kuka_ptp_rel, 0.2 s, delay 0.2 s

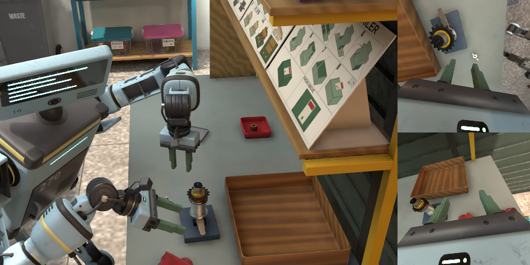R joints 107 41 -56 106 63 -62 -154, 635 -119 228, 70 51 -50, 59 -81 -1, 70. L joints 146 28 -97 93 -67 94 -17, 505 119 198, 2 0 -100, -99 -15 -1, 38. Torso joints 382. Base. Camera 1126 -899 1062, -41 74 -53, 88 47 -1

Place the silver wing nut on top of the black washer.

L: PTP_REL {A1 0.19, A2 2.73, A3 -4.54, A4 7.96, A5 -1.83, A6 -5.84, A7 22.44}
L: GRIP(35.1)
